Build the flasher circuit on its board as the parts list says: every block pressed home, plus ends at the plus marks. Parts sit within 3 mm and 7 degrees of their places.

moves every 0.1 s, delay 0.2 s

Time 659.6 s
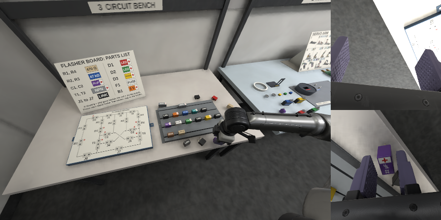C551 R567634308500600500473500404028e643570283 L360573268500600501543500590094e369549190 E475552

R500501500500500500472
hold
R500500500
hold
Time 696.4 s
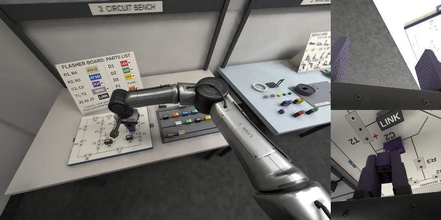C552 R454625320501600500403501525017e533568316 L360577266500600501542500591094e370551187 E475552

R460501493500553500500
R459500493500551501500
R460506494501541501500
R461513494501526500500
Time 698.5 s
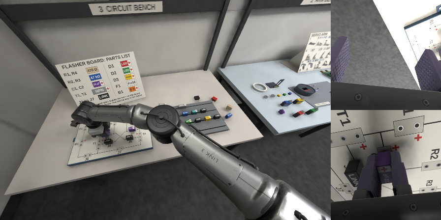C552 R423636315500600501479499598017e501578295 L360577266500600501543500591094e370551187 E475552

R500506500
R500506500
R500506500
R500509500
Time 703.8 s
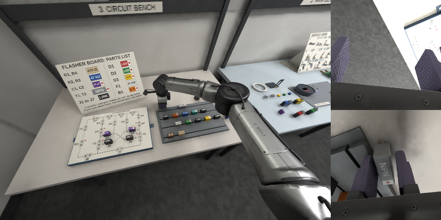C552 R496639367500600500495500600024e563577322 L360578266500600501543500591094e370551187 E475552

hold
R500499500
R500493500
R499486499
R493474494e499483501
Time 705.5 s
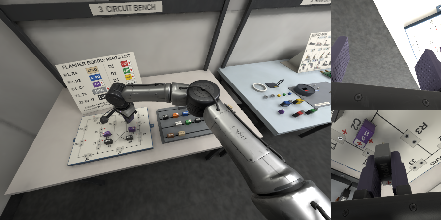C552 R447626327500600500408500539017e524571312 L360578266500600501542500591094e370551187 E475552

R447501458500463501500e450503465
R454506463500473501500
R461510469501485500500
R475514480
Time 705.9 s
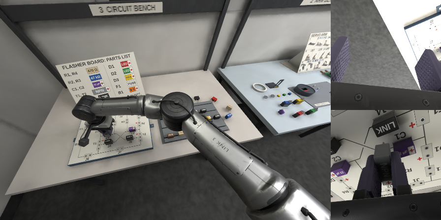C552 R425626309500600500401500487017e504573298 L360578266500600500542500591094e370552187 E475552

R487515489
R497510498500500501500
hold
hold
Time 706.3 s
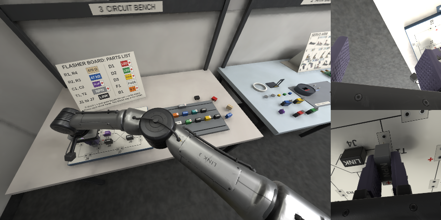C552 R416631302500600500402501479017e496577290 L360577266500600501542500591094e370551187 E475552

hold
R500500500
R500502500
R500505500
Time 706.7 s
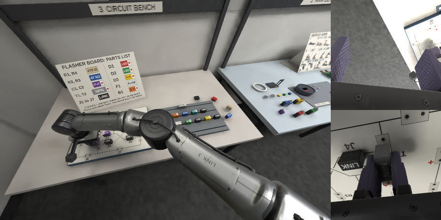C552 R416632302500600500402500478017e496577290 L360577266500600501543500591094e370551187 E475552

R500506500
R500506500
R500506500
R500506500
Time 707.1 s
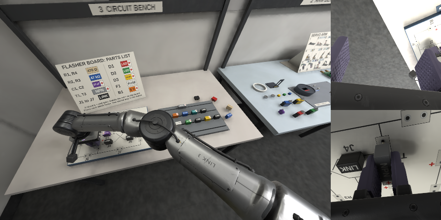C552 R416633302500600500402500479017e496578290 L360577266500600501543500591094e370551187 E475552

R500507500
R499507500
R499506500
R499506500
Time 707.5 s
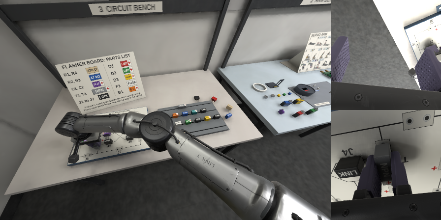C552 R416636302500600500402500479017e496580289 L360578266500600501542500591094e370551187 E475552

R499506500
R500509500
R500511500
R500513500
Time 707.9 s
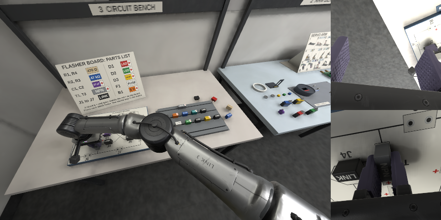C552 R416637302500600500402500479017e496580289 L360578266500600501543499591094e370551187 E475552

hold
R500500500
hold
hold
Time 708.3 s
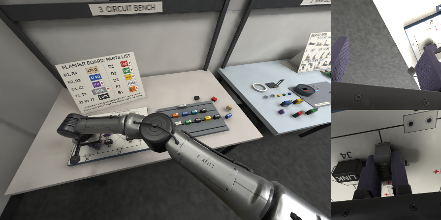C552 R416637301500600500402500479017e496580289 L360578266500600501542500591094e370551187 E475552

hold
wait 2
R499500500500500500510
hold
hold
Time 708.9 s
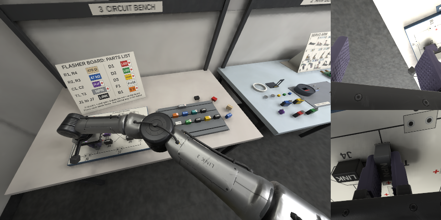C552 R416637302500600500402500479017e496580289 L360577266500600501543499591094e370551187 E475552

hold
hold
hold
R501499500
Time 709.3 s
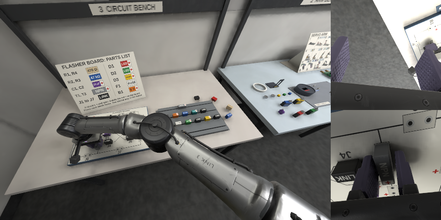C552 R416637302500600500402500479027e496580289 L360577266500600501543500591094e370551187 E475552

R500493500
R502485501
R514476504500498500500
R529472509500495500507
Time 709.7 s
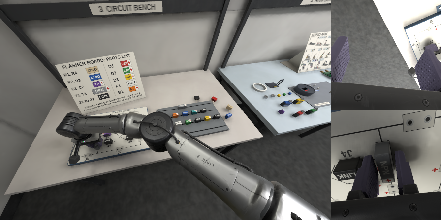C552 R416635301500600500402500479027e496580289 L360577266500600501543500591094e370551187 E475552

R548480515500487500500e549482545
R561491518499479500500
R569499519499474499500
R570500518499472499500
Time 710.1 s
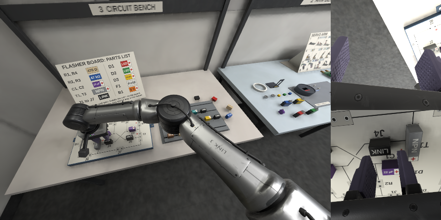C552 R433626307499600501407500462034e515572307 L360577266500600501543499591094e370551187 E475552

R570501519500471499500e569496529
R570501519500471499500e568495523
R570500519499470499500e569495517 Le500499500
R570501519499470499500e569499512
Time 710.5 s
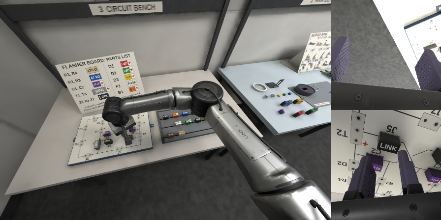C552 R462626314500600501430500429034e543571319 L360577266500600501543499591094e370551187 E475552

R570501519499471499500e570498506 Le501499500
R570500519500471500500e569498501
R570501519500471500500e569499496 Le500504501
R570500519500471499500e567499491
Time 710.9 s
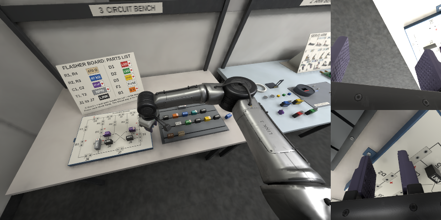C552 R490627322500600500465500406034e572571322 L360579266500600501542499591094e370551187 E475552

R569501519500471499500e564500486 Le500504501
R566500518500473500500e560497482
R559503516499478499500e552501481
R550502514500484499500
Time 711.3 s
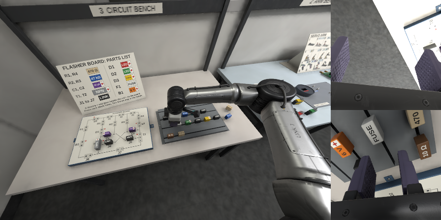C552 R515627329499600501501501400034e593571319 L360579266500600501542499591094e370551187 E475552

R533506509500491499500
R519508505500496500500
R507506502
hold
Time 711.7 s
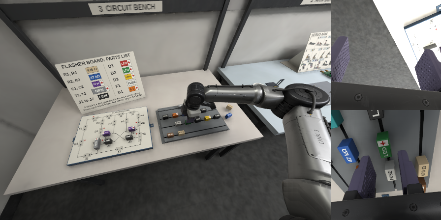C552 R534628334500600500521500402034e612570311 L360577266500600501542499591094e370551187 E475552

R500500501
hold
R500501500
R499507500
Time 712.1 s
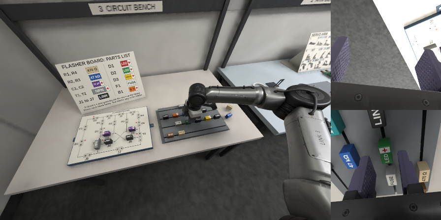C552 R535628335500600500521500402034e612571311 L360577266500600501542499591094e370551187 E475552

R499514500500501500494
R499519500
R499520500
R499517500
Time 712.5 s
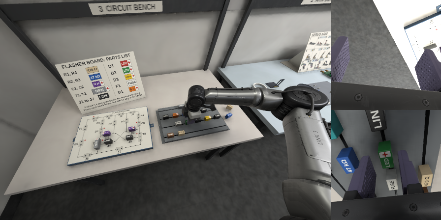C552 R534632335500600500520500402034e612572311 L360577266500600501542500591094e370551187 E475552

R500511500
R500505500
R500502500500500500472
hold
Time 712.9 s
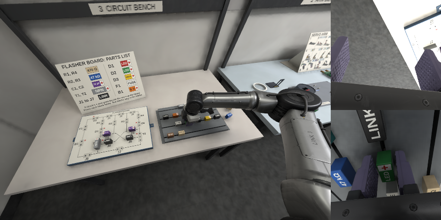C552 R534638335500600500520500402028e611575312 L360577266500600501542500591094e370551187 E475552

hold
R500500500
R500499500
R500493500
R498484500
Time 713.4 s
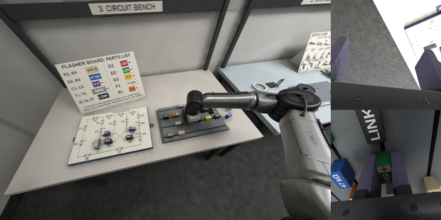C552 R534638335500600500520500402017e611575312 L360577266500600501543500591094e370551187 E475552

R490472500500498500500
R477465500500494500500e482483509 Le500499500
R458473499500479500500e465486516
R443486499500463500500e449491520
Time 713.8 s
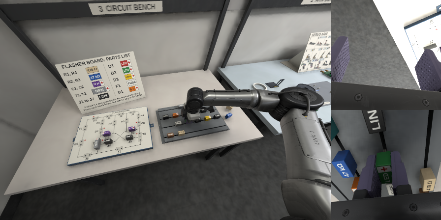C552 R531630334500600500522500403017e608571313 L361577266500600501543500591094e370551187 E475552

R433496498500452500500
R429499498500448500500
R428500498500446500500
R429500499500446501500e432500506
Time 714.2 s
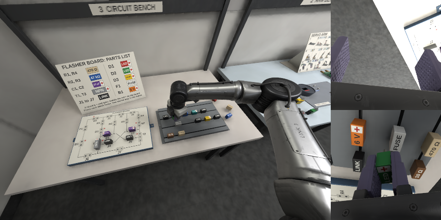C552 R511625334500600500562500422017e591569319 L360578266500600500542500591094e370551187 E475552

R432501499500448501500
R437502499501453501500
R444508499501466501500
R455515499501481500500
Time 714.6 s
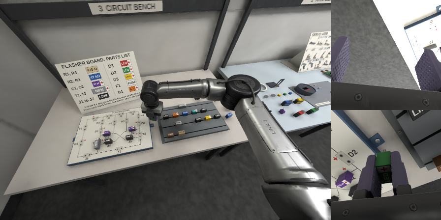C552 R479624333500600499600500495017e556570322 L360577266500600501542500591094e370551187 E475552

R473519500500492500500
R489517500
R499511501
R500504501
